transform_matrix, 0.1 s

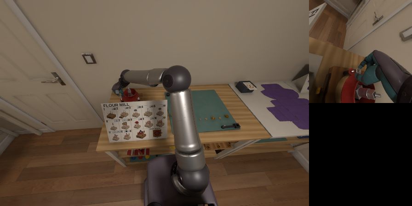R 600 367 190, 12 -6 -99, 38 92 -1, 6, tips 15 32 125, 15 62 126, 6 45 65, -10 42 57, -22 41 52. Base. Camera 21 150 758, 65 -5 -76, -8 -100 0
matrix: -0.916 0.383 0.120 0.600 0.378 0.924 -0.059 0.367 -0.133 -0.009 -0.991 0.190; gripper: 0.006; thumb: 0.015 0.032 0.125; index: 0.015 0.062 0.126; middle: 0.006 0.045 0.065; ring: -0.010 0.042 0.057; little: -0.022 0.041 0.052
base: 0.000 0.000 0.000

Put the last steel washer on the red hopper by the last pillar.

matrix: -0.920 0.372 0.126 0.602 0.368 0.928 -0.054 0.373 -0.137 -0.004 -0.991 0.169; gripper: 0.000; thumb: 0.017 0.041 0.122; index: 0.016 0.054 0.124; little: -0.021 0.041 0.053
